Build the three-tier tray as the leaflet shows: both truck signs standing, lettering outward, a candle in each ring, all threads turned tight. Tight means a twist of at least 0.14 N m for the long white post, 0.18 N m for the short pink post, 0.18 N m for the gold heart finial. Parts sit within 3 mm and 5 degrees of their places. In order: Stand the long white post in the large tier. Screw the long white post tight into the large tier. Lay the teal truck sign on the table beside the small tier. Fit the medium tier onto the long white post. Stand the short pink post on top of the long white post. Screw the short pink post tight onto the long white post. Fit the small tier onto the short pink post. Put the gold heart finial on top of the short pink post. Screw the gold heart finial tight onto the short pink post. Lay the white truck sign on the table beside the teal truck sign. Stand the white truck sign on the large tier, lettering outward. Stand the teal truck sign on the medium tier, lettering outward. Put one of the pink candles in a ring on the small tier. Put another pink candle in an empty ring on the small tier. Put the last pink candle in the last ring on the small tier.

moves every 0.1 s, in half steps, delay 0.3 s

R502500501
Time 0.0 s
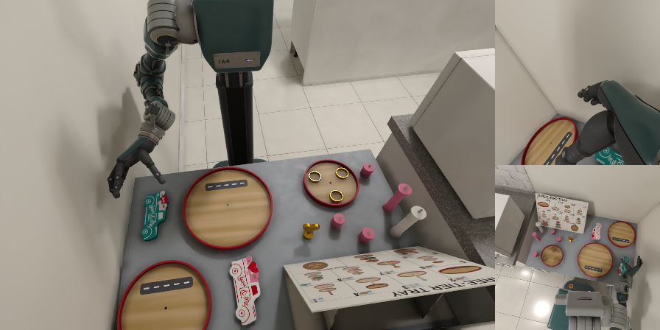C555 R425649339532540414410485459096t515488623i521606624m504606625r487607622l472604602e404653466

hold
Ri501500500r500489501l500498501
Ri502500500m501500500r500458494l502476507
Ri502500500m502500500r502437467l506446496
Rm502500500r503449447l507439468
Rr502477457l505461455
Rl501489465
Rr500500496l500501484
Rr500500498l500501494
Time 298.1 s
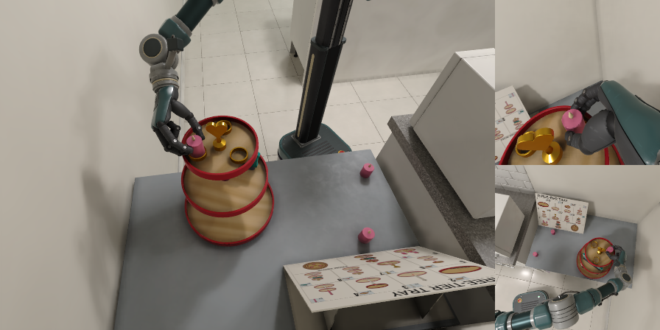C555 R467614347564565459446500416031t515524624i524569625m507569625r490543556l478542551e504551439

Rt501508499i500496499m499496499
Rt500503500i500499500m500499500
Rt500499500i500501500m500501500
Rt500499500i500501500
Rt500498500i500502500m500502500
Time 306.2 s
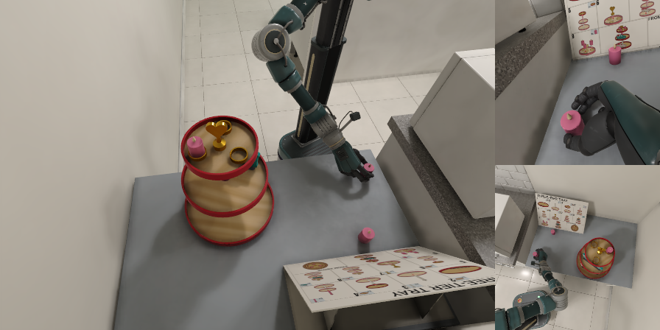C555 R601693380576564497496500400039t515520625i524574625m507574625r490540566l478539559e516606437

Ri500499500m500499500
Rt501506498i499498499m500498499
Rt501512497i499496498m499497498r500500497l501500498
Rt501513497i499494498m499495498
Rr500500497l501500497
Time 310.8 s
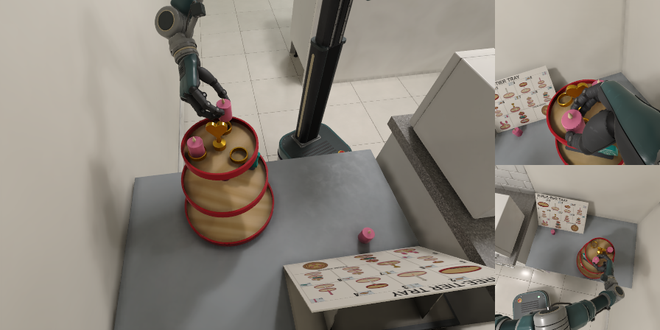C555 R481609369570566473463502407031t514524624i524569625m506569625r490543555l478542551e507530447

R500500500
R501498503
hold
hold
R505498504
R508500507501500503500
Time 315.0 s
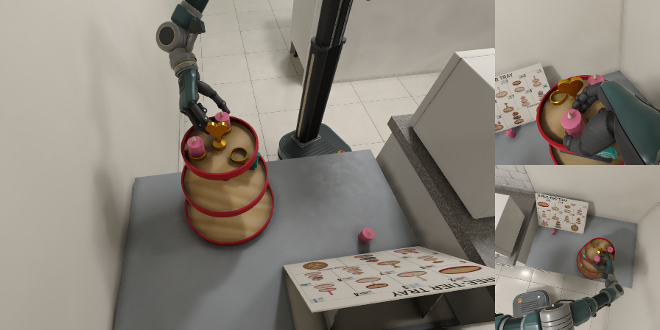C555 R480614367570566473462501407046t514516624i524577625m506577625r490541563l478540557e506535446

R489484509r500499501
Rr500499501
hold
hold
R499480504
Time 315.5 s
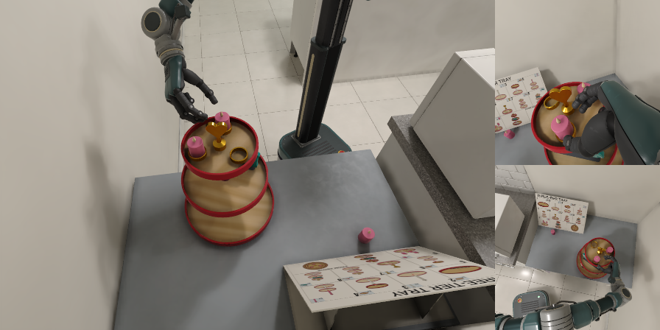C555 R474608370570566473462501407046t514516624i524577625m506577625r490540565l478539559e506535446

R494460504
R497444503
R503442503
R508448501
R508458501
R506476500
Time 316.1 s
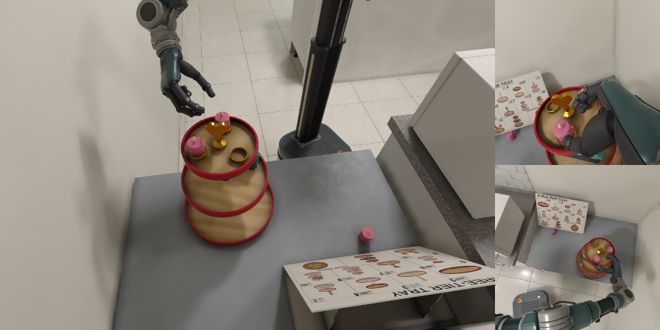C555 R473600370570566472462501407046t514516624i524577625m506577625r490540566l478539559e508530447

hold
hold
hold
B502502500
B508510500
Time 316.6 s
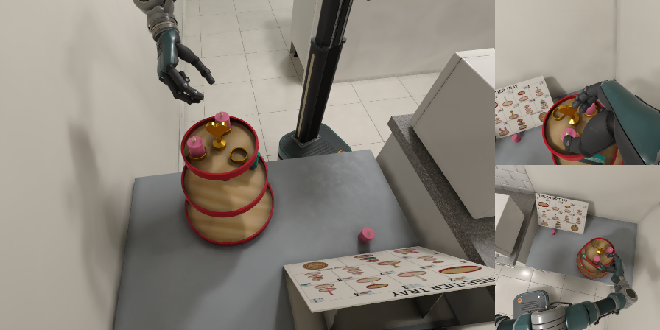C555 R474593370570566473462501407046t515516624i524577625m506577625r490540566l478539559e509526447

B517522500
B526534500
B533543500
B537549500
B539551500
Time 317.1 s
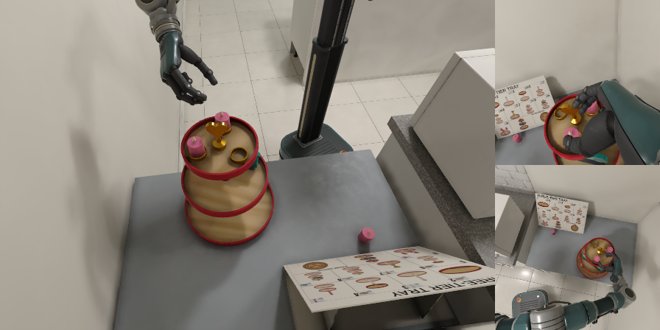C555 R479593369570566472462501407046t515516624i524577625m506577625r490540566l478539559e519525446

B538550500
B535545500
B529538500
B522529500
R496500505 B514518500
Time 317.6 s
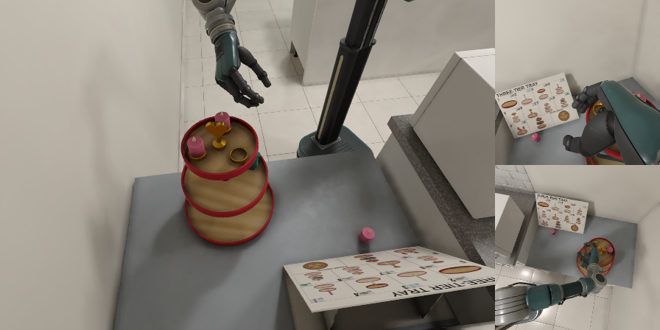C555 R513593365570566473462501407046t515516624i524577625m506577625r490540566l478539559e550527442

B506507499
hold
hold
hold
hold
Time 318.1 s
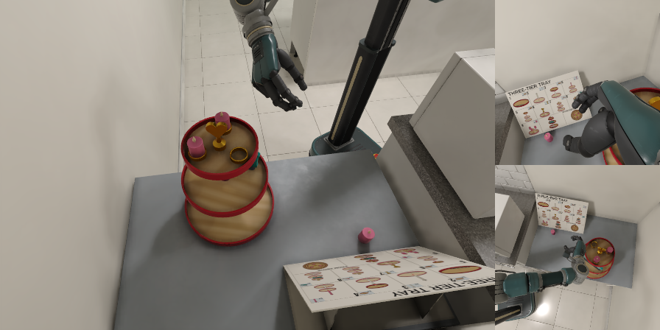C555 R526593363570566472462501407046t515516624i524577625m506577625r490540566l478539559e561527440

hold
hold
hold
hold
hold
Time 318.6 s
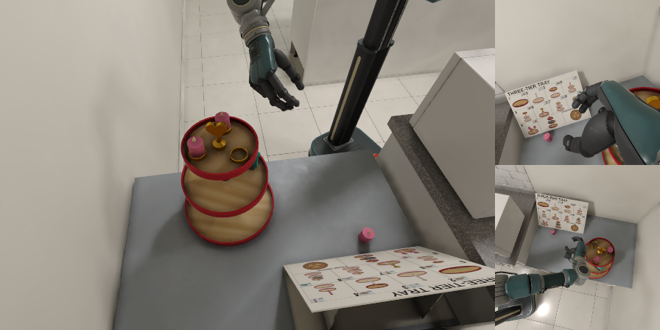C555 R526593363570566472462501407046t515516624i524577625m506577625r490540566l478539559e561526440

R506502502
R517522493500502500500t500498500i500502500m500502500
R531548483500504500500
R545576475500506500500
R551590469498506499500
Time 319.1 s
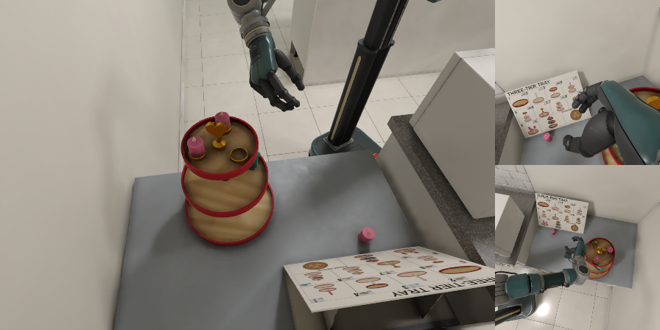C555 R526594363570566472462501407046t515516624i524577625m506577625r490540566l478539559e561527440

R556596467498506499500
R557596465500506500500
R559596465499506502500
R558598467499506502500
R558596467
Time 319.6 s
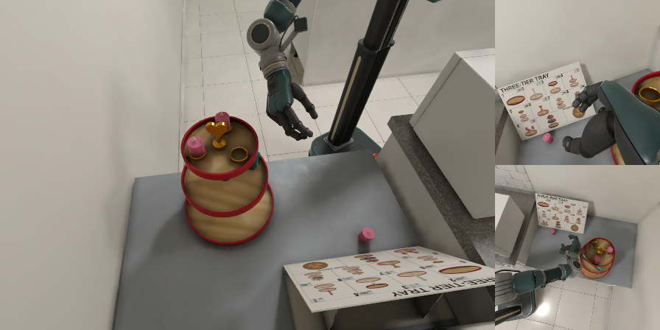C555 R537615355569565469458501409050t514515624i524579625m506579625r490540566l478539559e558535437

R557596465498504499500
R557596465498506499500
R557596465498506499500
R556594467497506501500
R558596467499506502500
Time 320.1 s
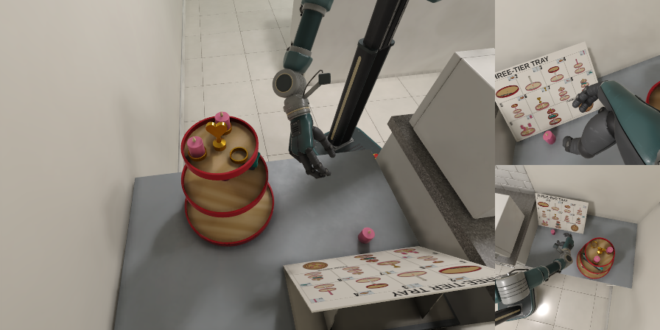C555 R552641345568565466454501411050t514515624i524579625m506579625r490540566l478539559e554554434

R561596466500506500500
R559594465498506499500
R555588468498506499500
R552578472
R545560475500504500500
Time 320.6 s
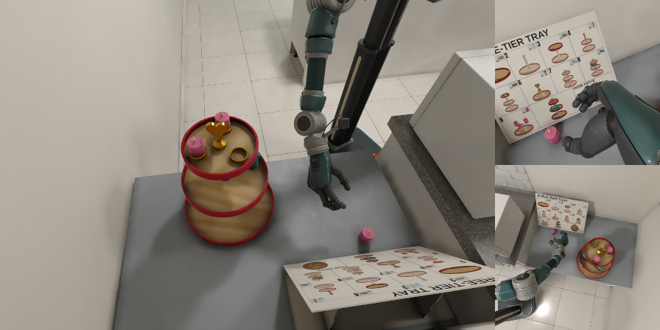C555 R566666335566565462450501413050t514515624i524579625m506579625r490540566l478539559e556583433

R536544483497504501500
R519522494
R508506503500502500500
hold
hold
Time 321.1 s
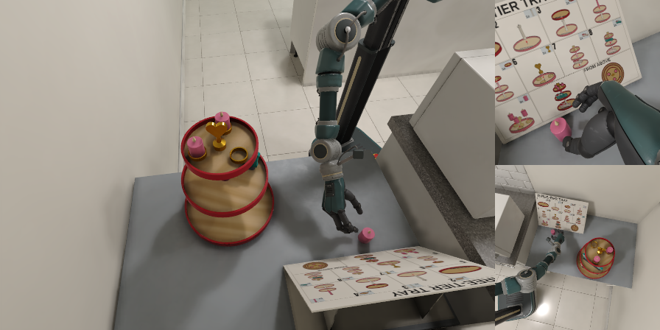C555 R578684327565564460447500415050t514515624i524579625m506579625r490540566l478539559e565600429

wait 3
R502496507
hold
R502496507
hold
hold
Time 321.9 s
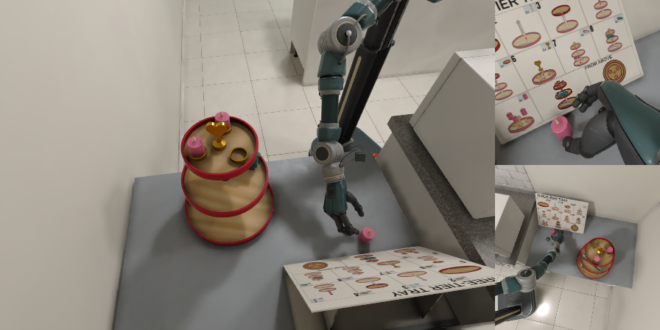C555 R577684327565564459447500415050t514515624i524579625m506579625r490540566l478539559e565600429

R513510494
R524524485
R536532481
R536530483
R530524487
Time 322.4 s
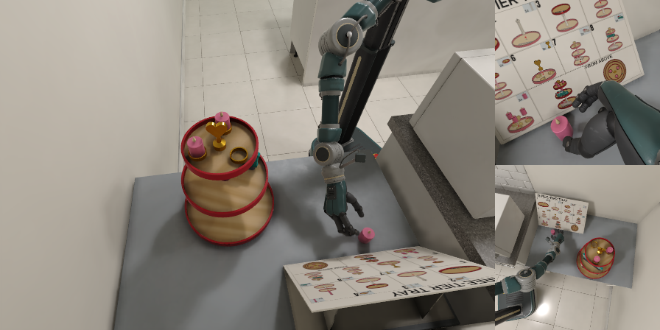C555 R579687326565564459447500415050t514515624i524579625m506579625r490540566l478539559e568603428

R522516493
R511506498
hold
hold
hold
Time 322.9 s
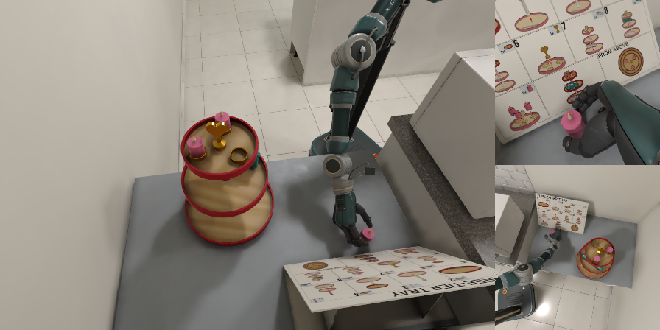C555 R586693322565564460447500415050t514515624i524579625m506579625r490540566l478539559e576610424

Rt501506500i500495500m500495500
hold
Ri500495500m500495500
Rt500504500i500495500m500495500
Rt500504500i500495500m500495500
Rt500504500i500495500m500495500
Rt500504500i500495500m500495500
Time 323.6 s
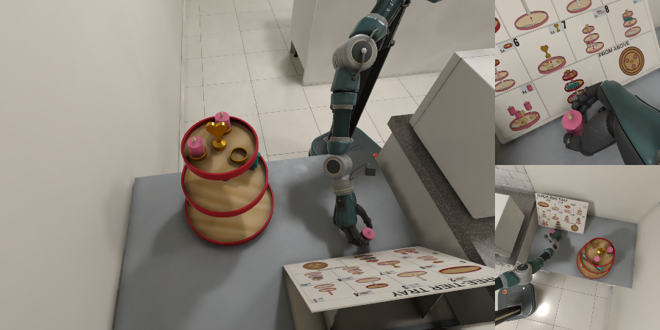C555 R585693321565564459447500415039t515520624i524574625m506574625r490540566l478539559e576610424

Rt500502500i500499500m500499500
R502498505t500507498i499498499m500499499r500500499l501500499
Rt501512497i499497499m500497498r500500497l501500497
R502490505t501512497i499495499m500495498
R502478505i500494499r500500497
R501466504r500500497l500500498
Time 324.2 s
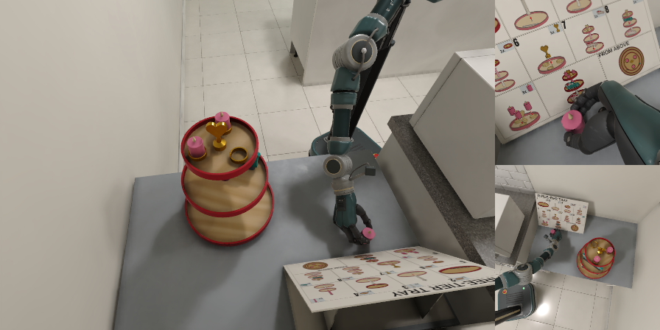C555 R585693321565564459447500415032t515523624i523570625m506570625r490540565l479539558e577610424

R502460507t500510498m500494499l500500498
R502464507r500500497l501501498
Rr500500497l501501498
hold
Rt501511498r500501498l500500498
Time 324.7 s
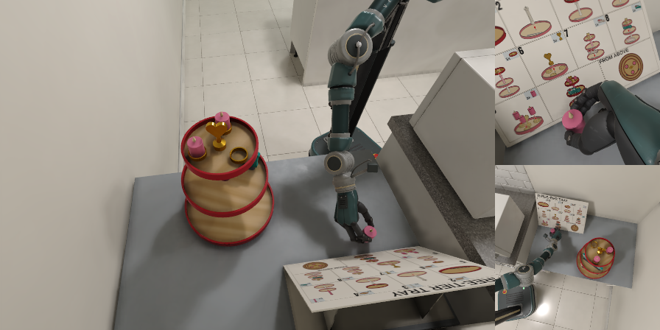C555 R585687321565564459447500415031t515524624i524570625m506570625r490540561l479540555e570604426

hold
R495486502
R483466500r499501499l500501499
R472442501498498499500
R469424504500496500500
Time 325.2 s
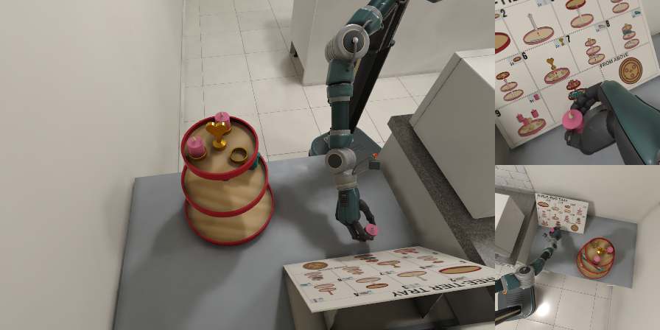C555 R585685321565564460447500415031t515524624i524569625m507569625r491541558l479540552e570603426

R473406512500494500500r500501499l500501499
R482394521500494500500
R497390533500492500500
R513390541500492500500
R530396548500492500500
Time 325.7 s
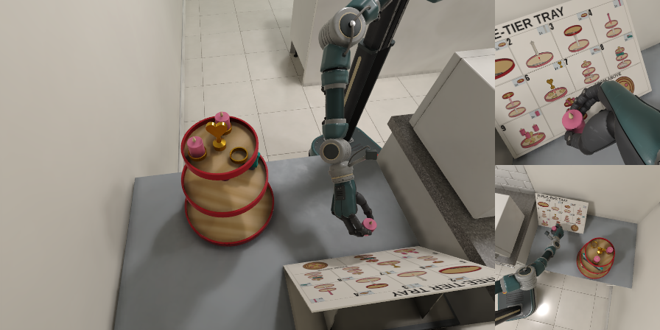C555 R578668321566564461449500414031t515524624i524569625m507569625r490542556l478542551e560586428

R540402554498492499500
R546408556
R549414555
R551420556
R555424555e510410520
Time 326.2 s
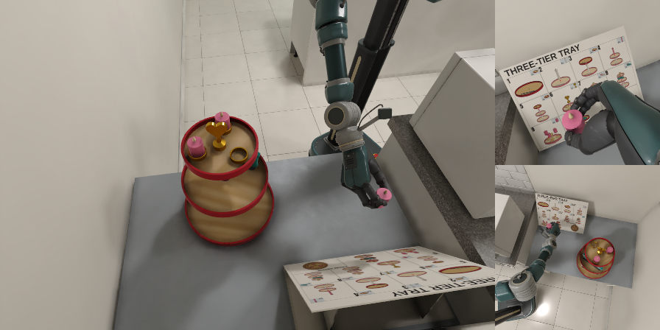C555 R583641331568564465455500411031t515524624i524569625m507569625r490542556l478542551e552559436

R559424555
R564422552502504501500
R563416551500506500500
R561412551500506500500
R556410545501508498500e553408531
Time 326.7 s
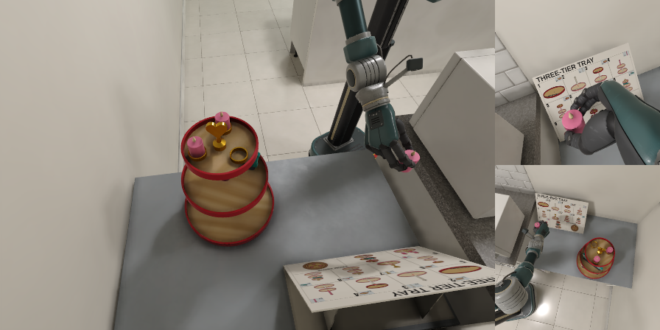C555 R596621345568564465454500411031t515524624i524569625m507569625r490542556l478542551e557533441

R545414535501508498500
R534422524501506498500
R519434513500504500500
R507448505500502500500
R502470501
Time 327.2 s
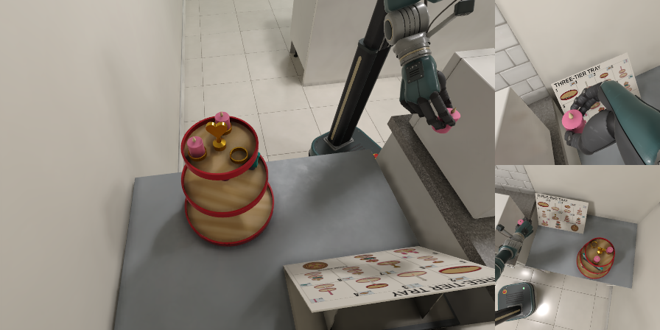C555 R610599355565565460448500415031t515524624i524569625m507569625r490542556l478542551e573507448

R500488500
hold
hold
Rt502511498i499494499m499494498r500501500
hold
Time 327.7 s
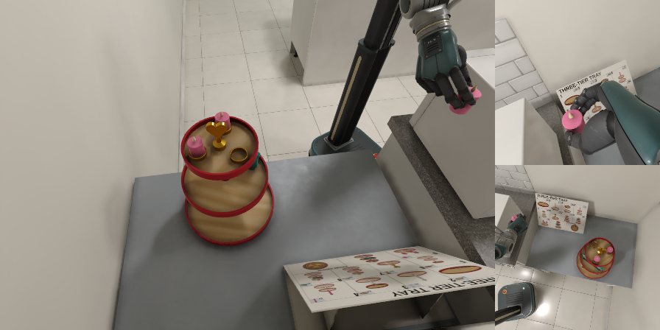C555 R611590356565565459447500415031t515524624i524569625m507569625r490542556l478542551e576503452

R501500503
hold
hold
R501500503
hold
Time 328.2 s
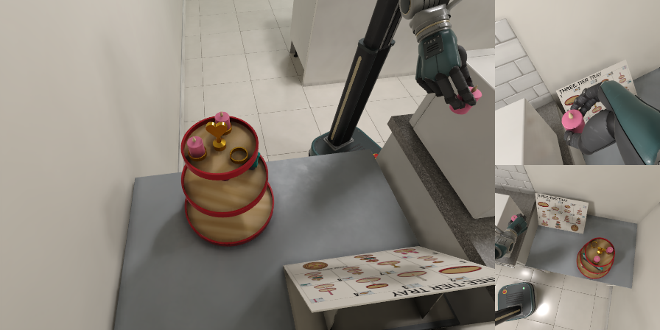C555 R611590355565564459447500415031t516523624i524569626m506569625r490543556l478542551e576503452

hold
B500499500
B500497500
B499493500
B499489500
B498484500
B498481500
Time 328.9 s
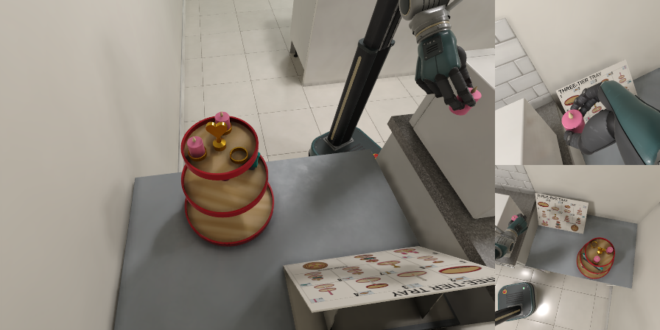C555 R611590355565565459447500415031t516523624i524569626m506569625r490543556l478542551e574503451

Rt500511498 B498477500
B498474500
B497471500
B497468500
B497465500
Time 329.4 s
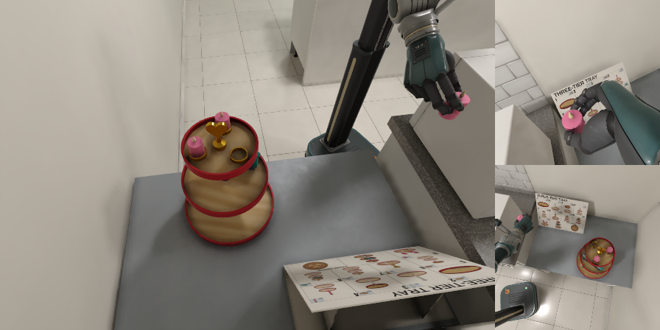C555 R602590351565564459447500415031t516523624i524569626m506569625r490543556l478542551e565503447

B496462500
B496460500
B496457500
B496455500
B495453501
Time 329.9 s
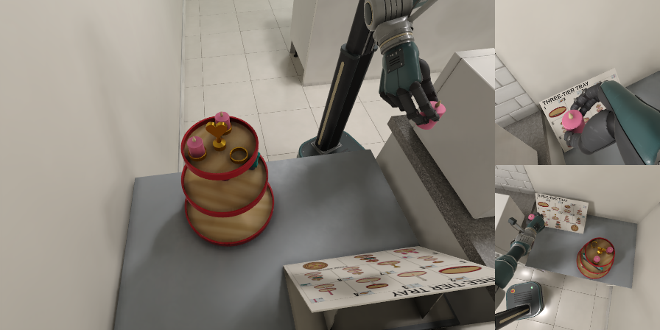C555 R586591344565565459447500415031t516523624i524569625m506569625r490543556l478542551e548503439

B495452501
B495451500
B495450500
B495448500
B495448500
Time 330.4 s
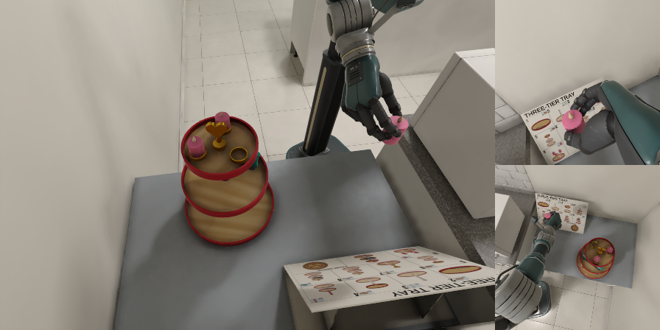C555 R564590334565564459447500415031t516523624i524569625m506569625r490543556l478542551e526503429

B495448500
Rt499511497m501495498 B495448500
B495448500
B495449500
B495450500
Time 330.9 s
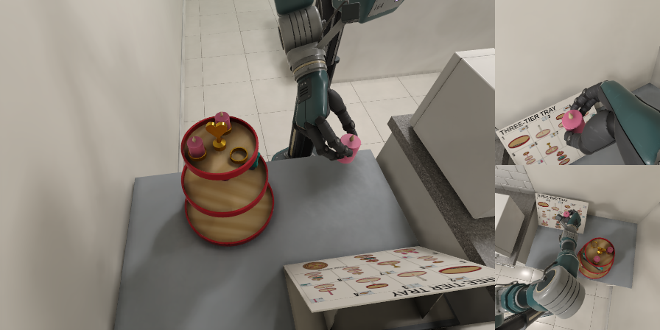C555 R539591323565564459447500415031t515523624i524569625m506569625r490543556l478542551e501503418

B496452500
Rt502511498m499495498 B496453500
R503498503 B496455500
B496457501
B496459500
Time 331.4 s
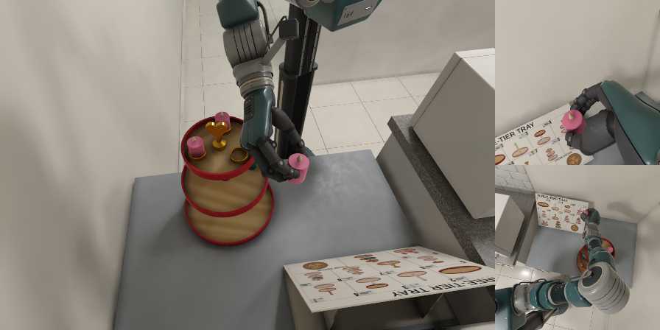C555 R513590311565564459447500415031t514523624i524569625m507569625r490543556l478542551e477503407

B496461500
B496464500
B497468500
B497471500
B498474500
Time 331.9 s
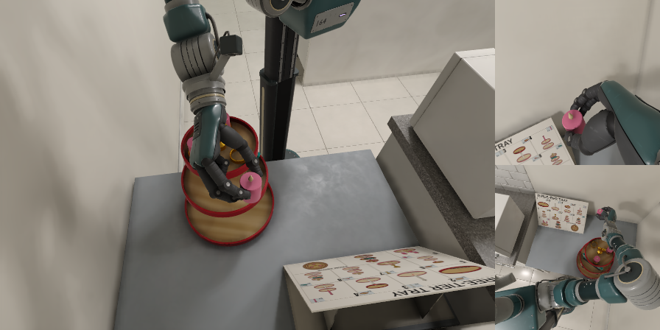C555 R496590303565564460447500415031t515523624i524569625m506569625r490543556l478542551e458503399

B498477500
B498481500
B498484500
B499488500
B499492500
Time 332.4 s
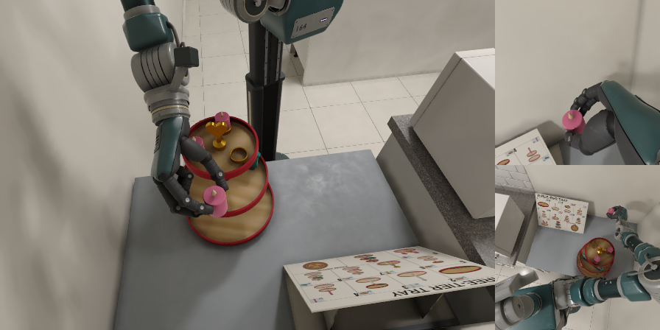C555 R483590297565564459447500415031t515523624i524569625m506569625r490543556l478542551e446503393

hold
hold
hold
hold
hold
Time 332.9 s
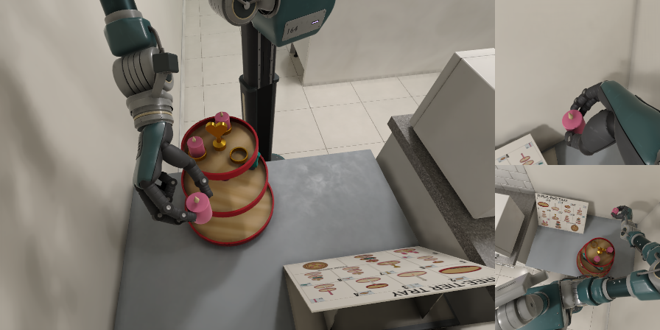C555 R478590296565564460447500415031t515523624i524569625m506569625r490543556l478542551e443503392

R498500506500498500500
R492504518500488506500
R485510537502476513500
R488514553502462518500
R499516565504452520500
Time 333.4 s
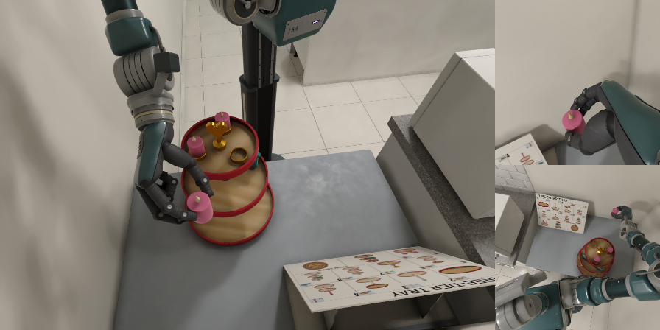C555 R479591296565565460448500415031t515523624i524569625m506569625r490543556l478542551e441504394

R511516565504448518500
R521516562503448516500e412628558
R529516563504444512500e431628540
R534516567506440508500e447630524
R533514558506446502500e461620510
